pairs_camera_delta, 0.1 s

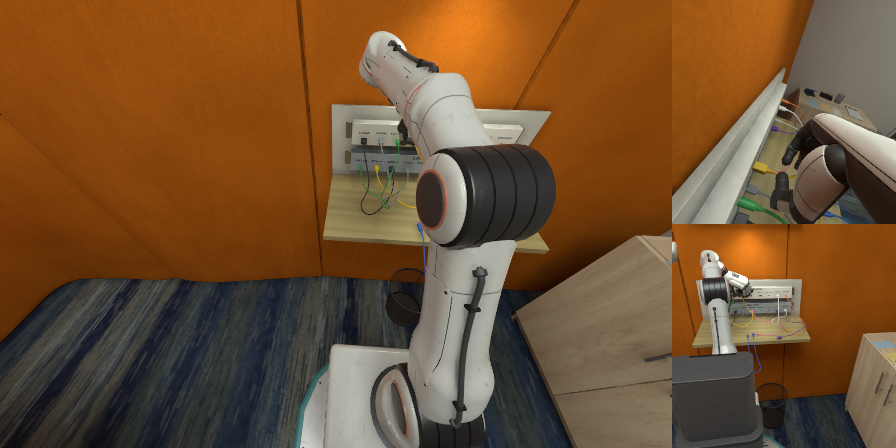R 258 -244 705, 9 44 89, 98 11 -16, 4, tips 25 48 155, 26 85 157, 9 62 105, -14 57 94, -30 55 84. Base. Camera 1418, 0 -67 -74

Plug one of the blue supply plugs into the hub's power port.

position x=+7 y=+22 z=-21 rotation rx=-1.1 ry=+0.0 rz=+1.4 grip=-1 thumb thumb_x=+0 thumb_y=+0 thumb_z=-1 index index_x=+0 index_y=-1 index_z=+0 middle middle_x=+0 middle_y=+0 middle_z=+0 ring ring_x=+0 ring_y=+0 ring_z=+0 little little_x=+0 little_y=+0 little_z=+0 | base forward=+0 left=+0 turn_left=+0.0
